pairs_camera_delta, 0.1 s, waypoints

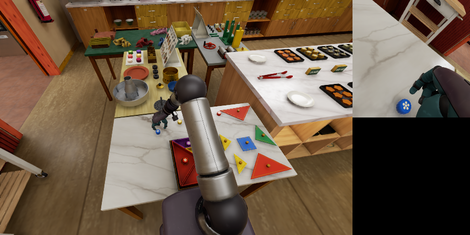R -104 68 927, 1 67 74, -98 15 -12, 29, tips 15 16 124, 15 78 126, 7 43 74, -10 40 66, -21 38 59. Base. Camera 825, 0 -65 -76

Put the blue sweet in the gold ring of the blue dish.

position x=-20 y=-3 z=+15 rotation rx=+1.9 ry=-0.3 rz=+0.3 grip=-1 thumb thumb_x=+0 thumb_y=+0 thumb_z=+0 index index_x=+0 index_y=+0 index_z=+0 middle middle_x=+0 middle_y=+0 middle_z=+0 ring ring_x=+0 ring_y=+0 ring_z=+0 little little_x=+0 little_y=+0 little_z=+0 | base forward=+1 left=+0 turn_left=+0.1
